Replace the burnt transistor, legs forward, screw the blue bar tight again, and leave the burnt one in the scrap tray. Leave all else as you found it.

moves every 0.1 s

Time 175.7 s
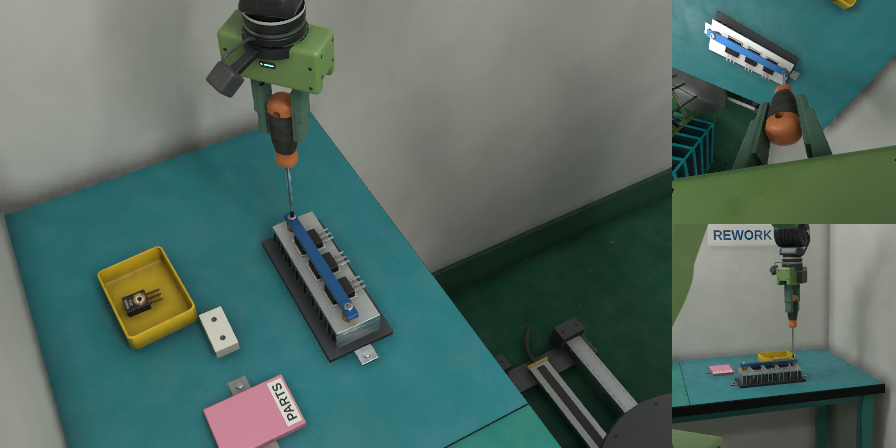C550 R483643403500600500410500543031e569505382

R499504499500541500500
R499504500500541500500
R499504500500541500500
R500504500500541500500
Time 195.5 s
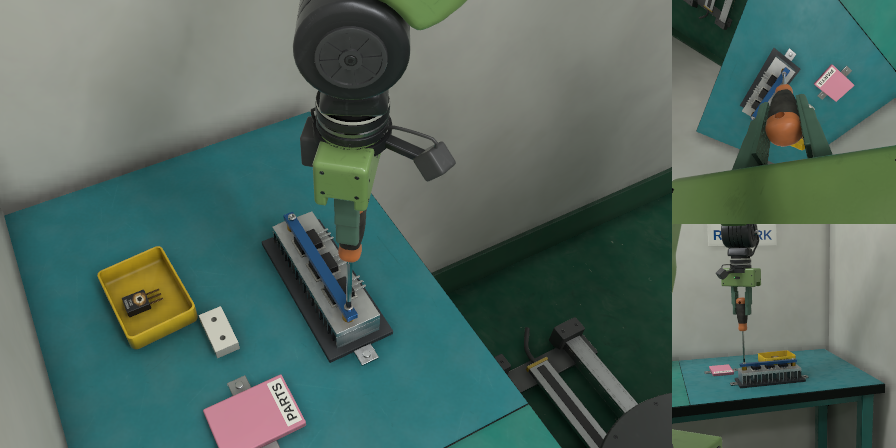C550 R502643368500600500472500404031e581496363

R500503500500529500500
R500503500500520500500
R500503500500516500500
R500503500500514500500
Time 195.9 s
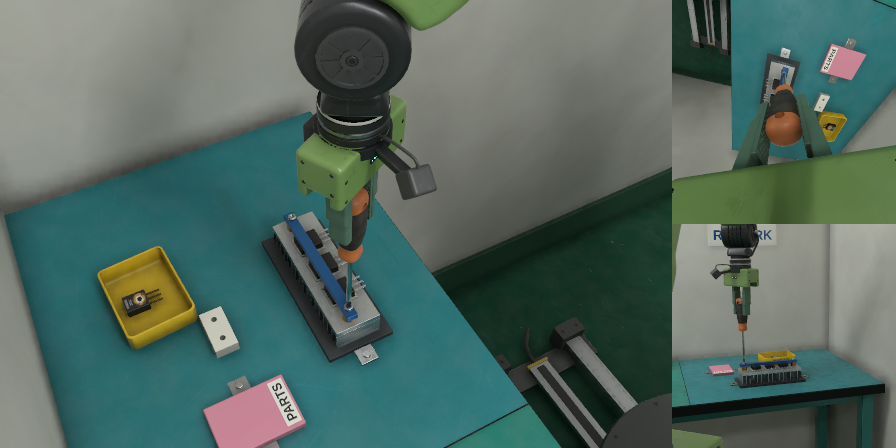C550 R502643367500600500442500418031e581496363

R500503500500514500500
R500503500500516500500
R499503500500525500500
R499503499500534500500
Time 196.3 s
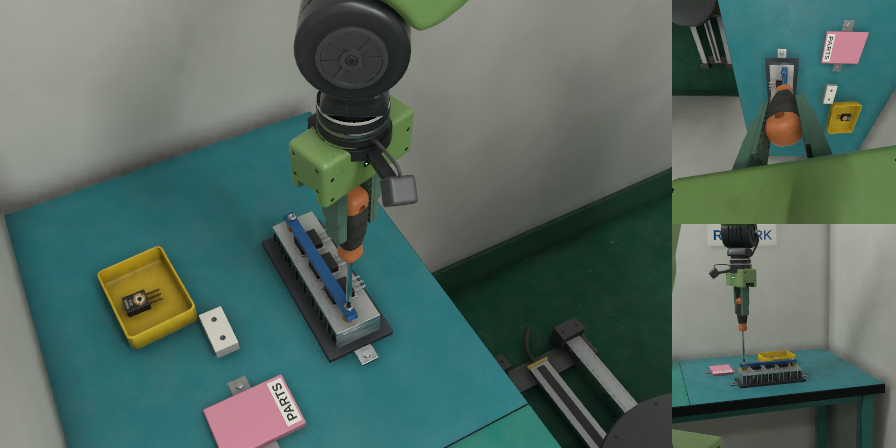C550 R502643367500600500423500436031e581496363

R499503499500539500500
R499503499500540500500
R499503500500540500500
R499503500500539500500
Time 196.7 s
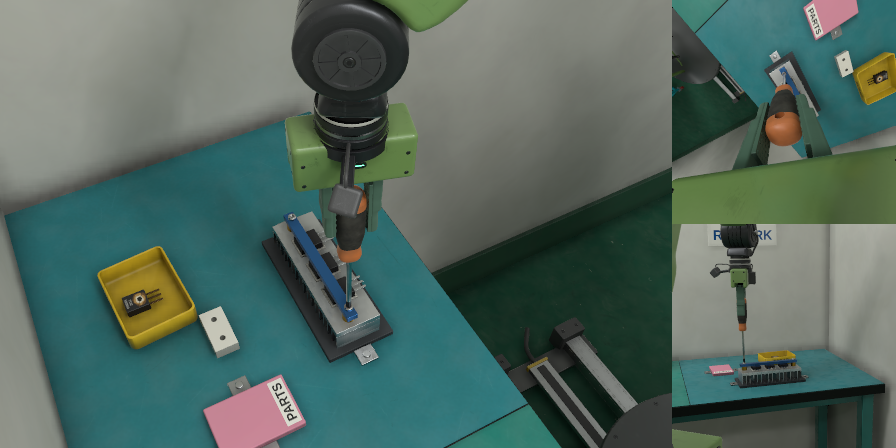C550 R502643367500600500401500488031e581496363

R500503500500530500500
R500503500500520500500
R500503500500515500500
R500503500500514499500
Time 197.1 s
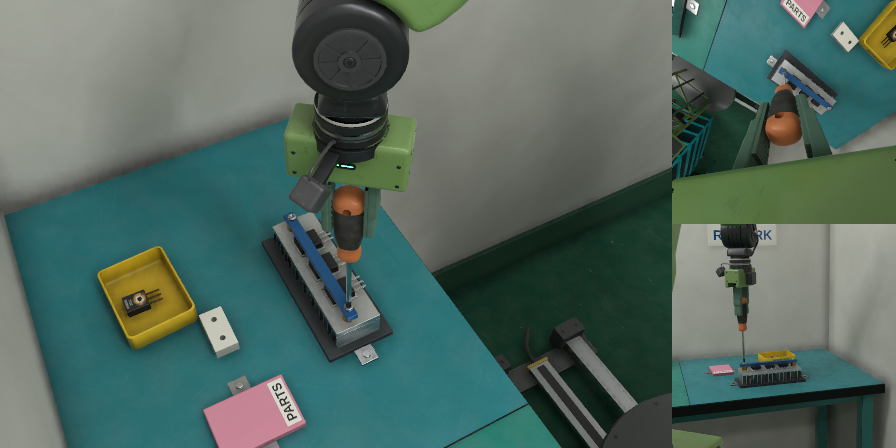C550 R501643367500600500402500522031e581496363

R500503500500514500500
R500503500500516500500
R499503500500525499500
R499503500500535499500
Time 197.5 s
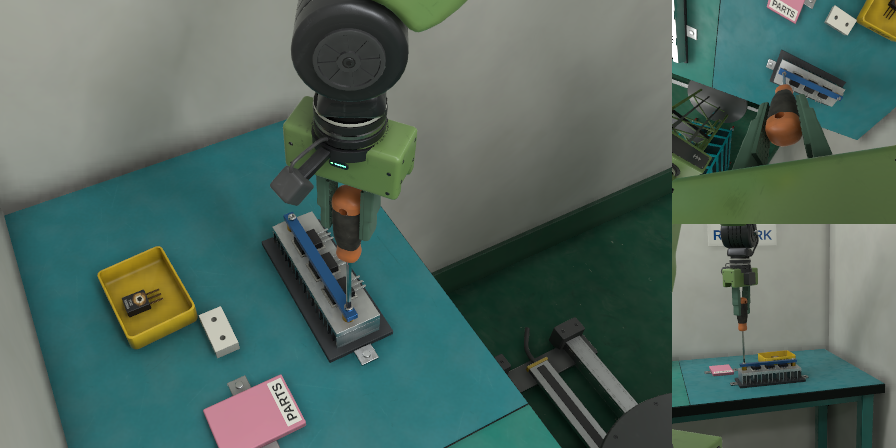C550 R501643367500600500411500546031e581496363

R500503500500540500500
R500503500500539500500
R499503500500529500500
R500503500499520500500
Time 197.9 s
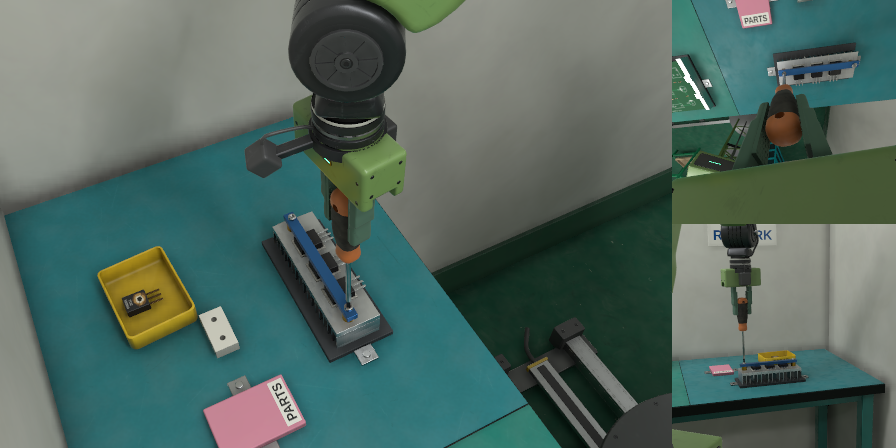C550 R501643367500600501445499584031e581496363

R500503500499516500500
R500503500499514500500
R500503500500514499500
R500500500500498500500
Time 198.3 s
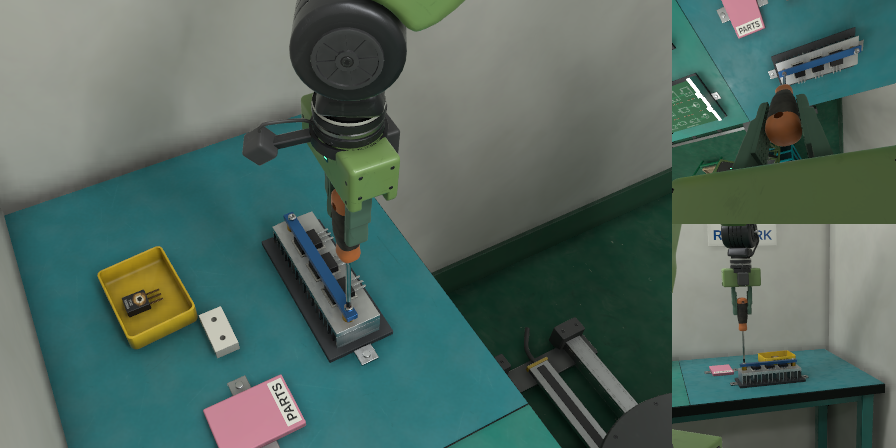C550 R501643367500600500460500592032e581496363

hold
hold
hold
hold
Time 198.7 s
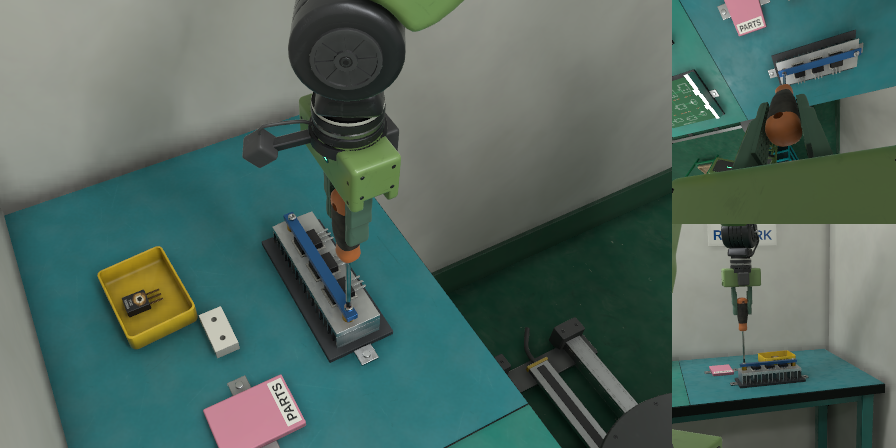C550 R501643367500600500455500589032e581496363

R500492500
R499486502500499500500
R496485515501498499500
R491491530502496497500
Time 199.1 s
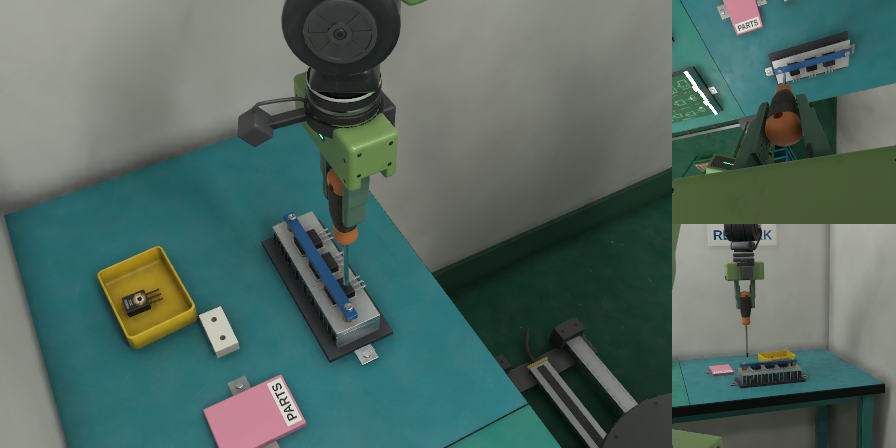C550 R500638372501600501453499588032e583495364

R488496542503494495500
R487499549504493495500
R485501552505493495500
R485501552505493495500
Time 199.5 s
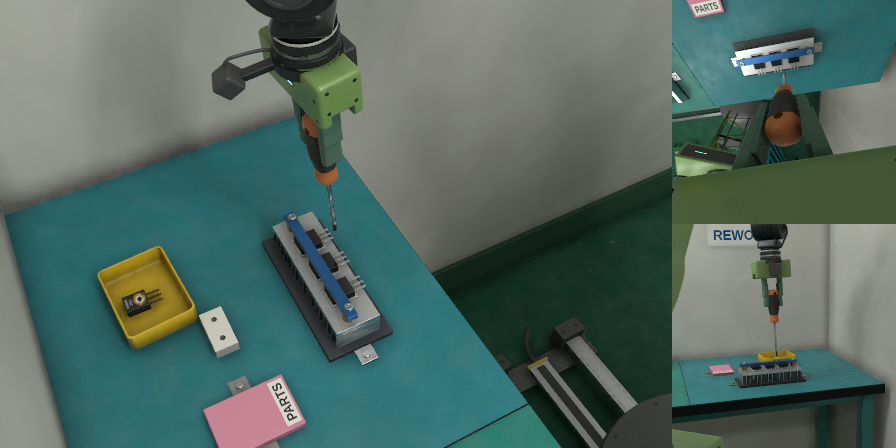C550 R494638393508599507444499583032e576499372

R485502552505493494500
R486502553505493494500
R486502553505493495500
R486502552505493495500
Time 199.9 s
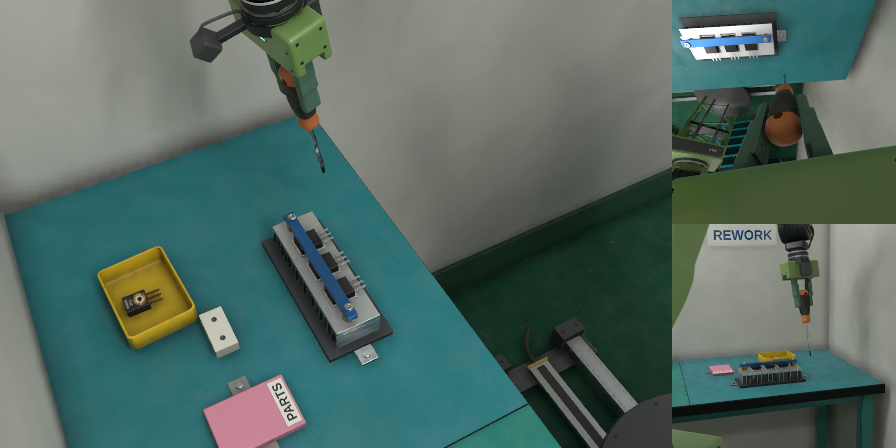C550 R487638416515598515436498577032e568506382

R486502552505493494500
R486504552505493494500
R487507549505493495500
R488512543504493495500
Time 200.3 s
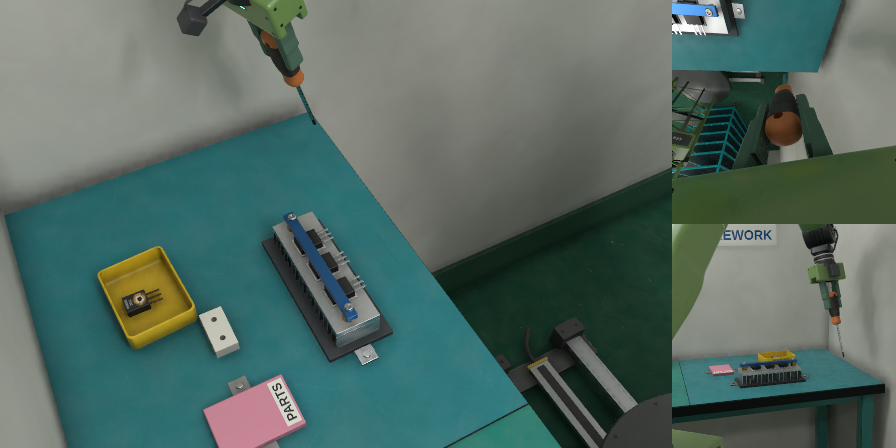C550 R481641438522595523428500569032e559514392

R492520529503495497500
R496528515
R499531505
R500532501
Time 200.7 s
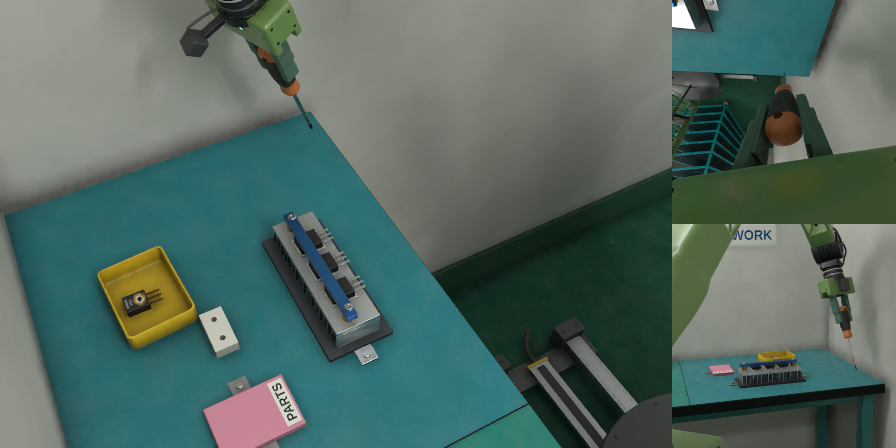C550 R480653444523594525426500567032e552521397

R500527500
R499522498
R492518491498500502500
R485515484496500503500
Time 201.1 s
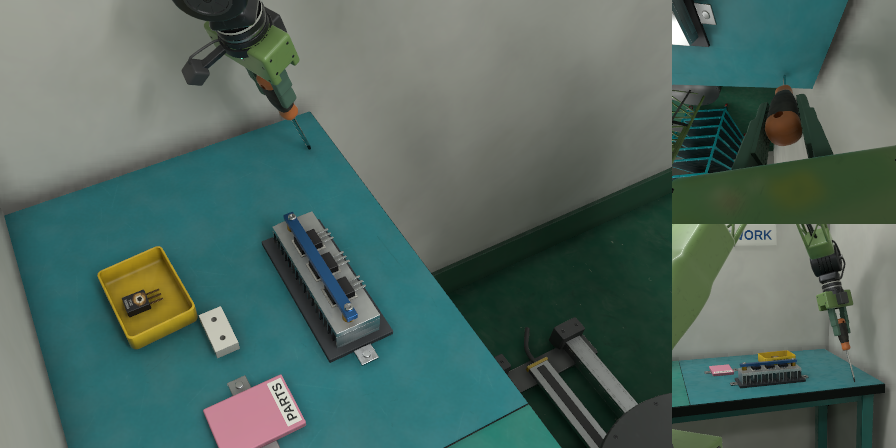C550 R478662442521595525426499567032e547526398

R482516480495500504500
R482519479494500504500
R484520482495500505500
R484522483494500505500
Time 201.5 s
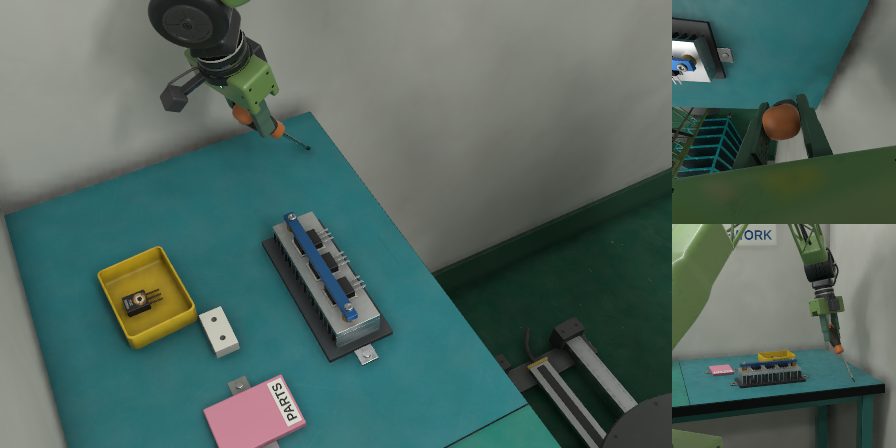C550 R470669433517597519426500567032e542530396

R485523484494500506500
R486525484494500506500
R487526486494500505500
R488525487495500505500
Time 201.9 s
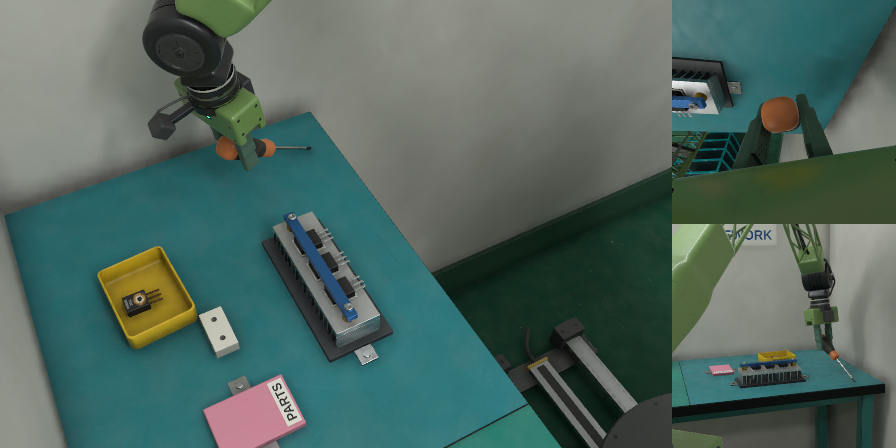C550 R464678427511599512426500567032e537535396

R488526488495500505500
R490525489494500505500
R491527490494500505500
R492527491495500505500
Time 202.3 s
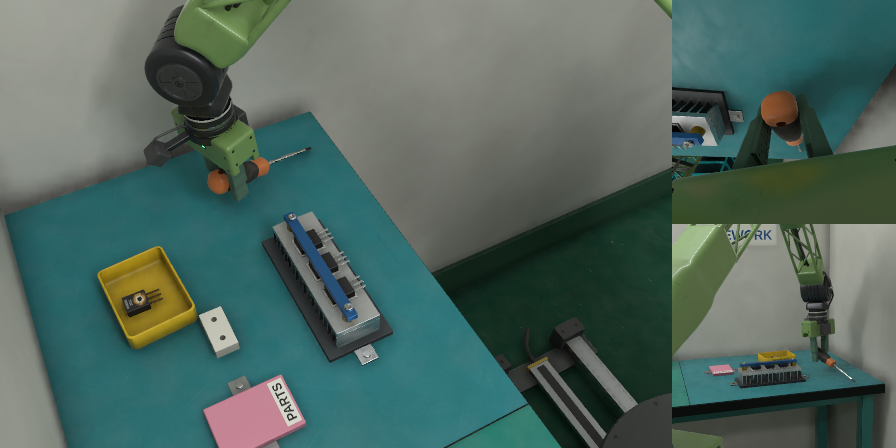C550 R460689422505600506426500567032e532540396

R493525493495500505500
R495522494494500505500
R497513497496500504500
R499505499498500502510
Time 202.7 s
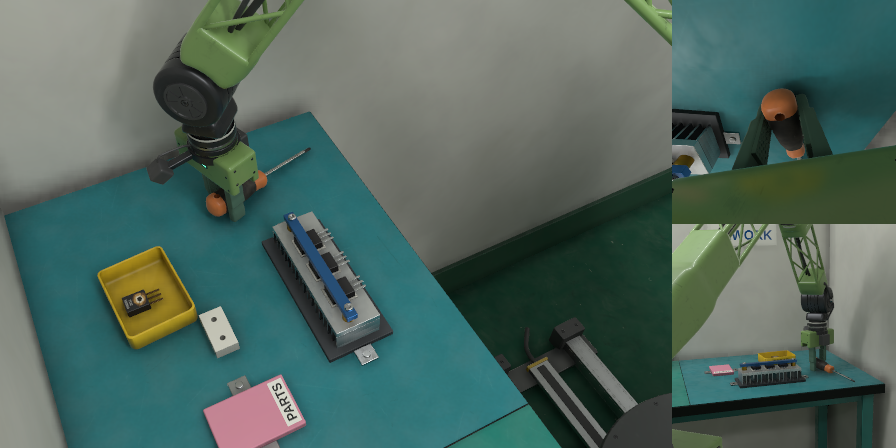C550 R458697421501600501426500567031e529545398

hold
hold
hold
hold
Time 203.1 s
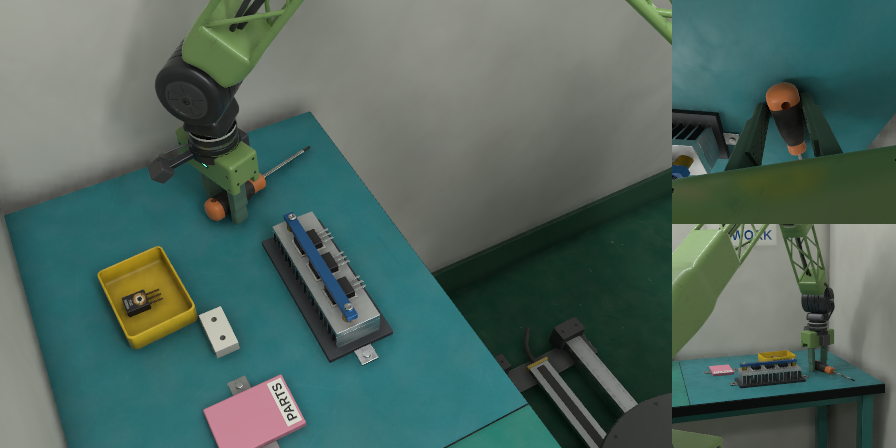C550 R458697420500600500426500567042e529545399

hold
R500489500
R500476499499500501518
R501467498497501504500
R503467496494503507500
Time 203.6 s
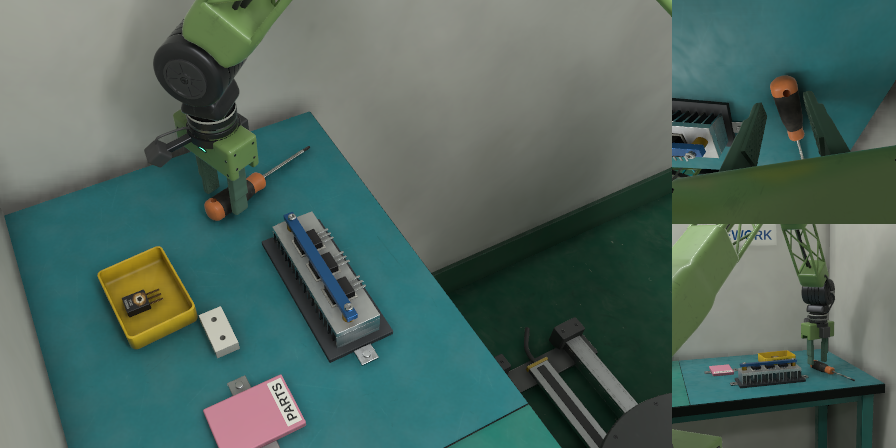C550 R458688420497600498426499568055e534539398

R504474495491504510500
R504483494489505513500
R503489495489505513500
R503489495490504512500
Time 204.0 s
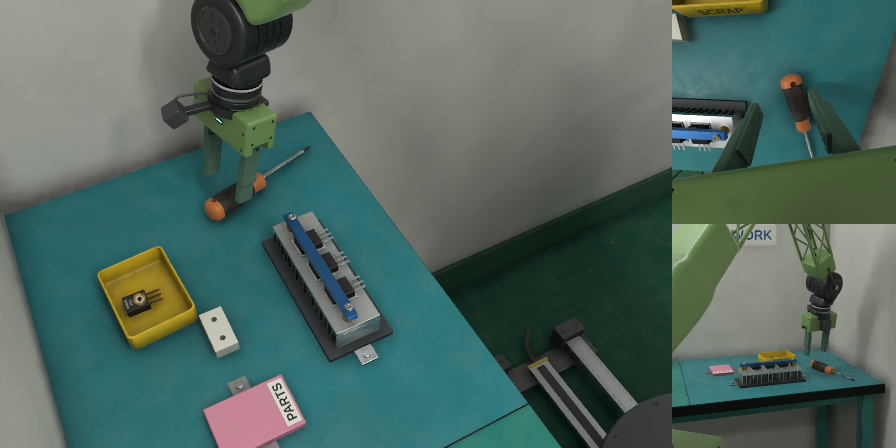C550 R460679417480597484431497573060e543530401

R503489495490504511500
R503490495490504511500
R503489496490504511500
R504488496490504511500
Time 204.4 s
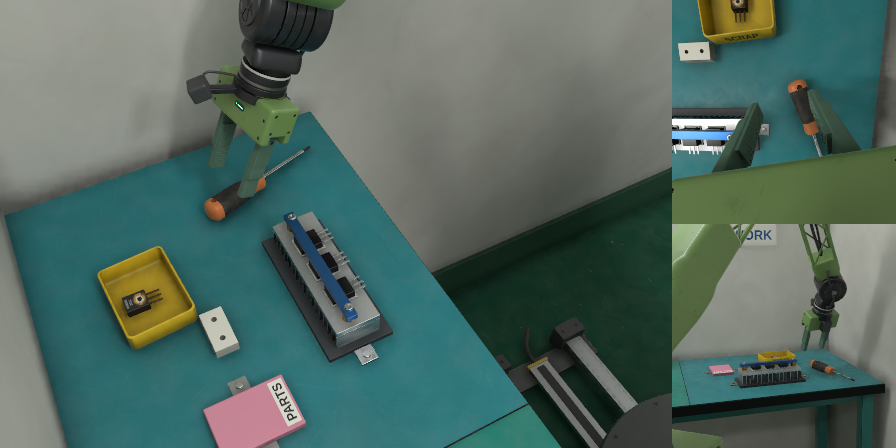C550 R461675415463589473436497577060e549526406

R503488495490504512500
R504487495489505513500
R504486495489505513500
R503487497490504512500
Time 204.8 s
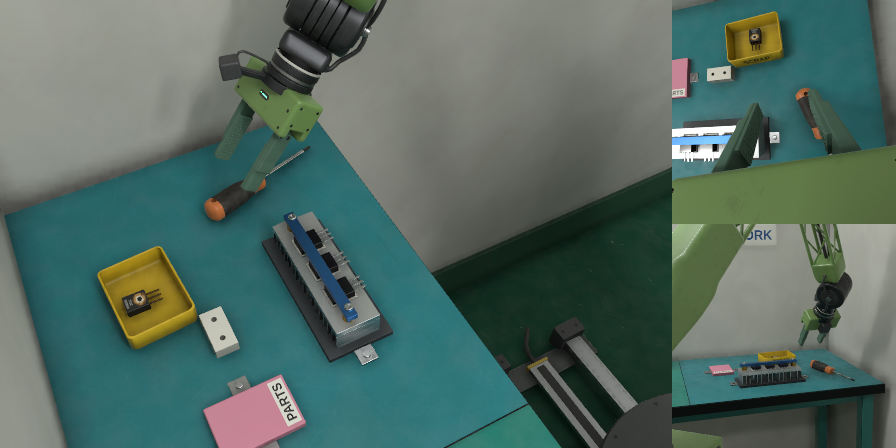C550 R463669413445575463443498582060e554524410

R502490498492503510500
R502494499495502506500
hold
hold
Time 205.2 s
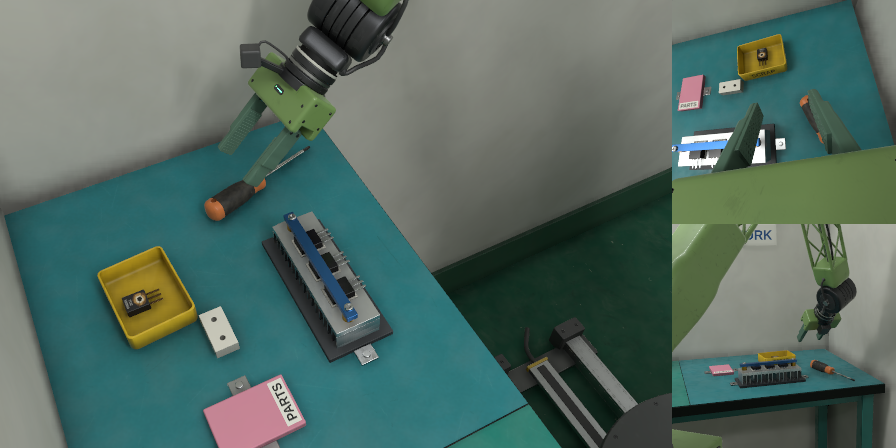C550 R464666413437567460445499584060e555524412

hold
hold
hold
hold
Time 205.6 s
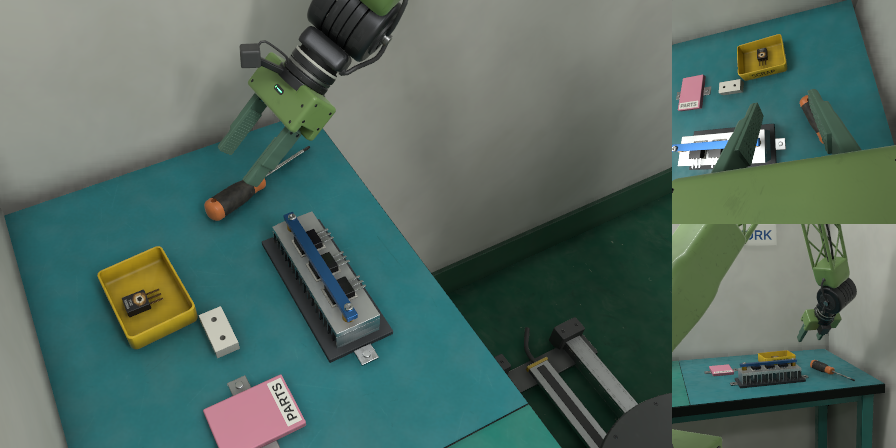C550 R464666413437567459445500584060e555524412

hold
hold
hold
hold
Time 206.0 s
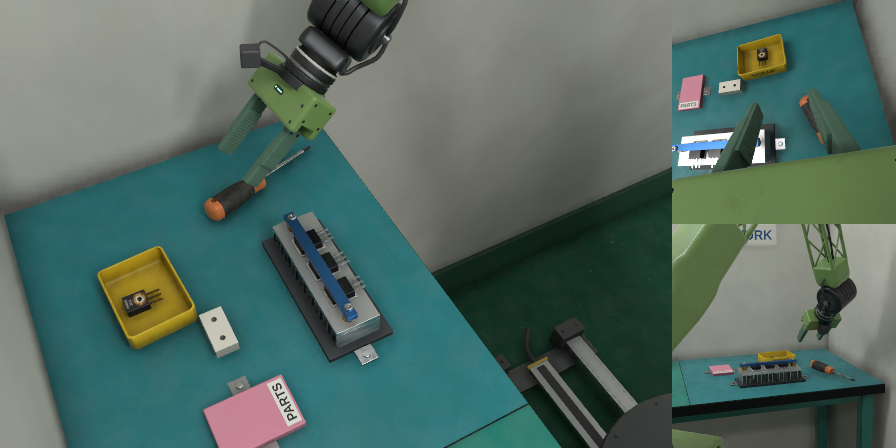C550 R464666413437567459445500584060e555524412

done
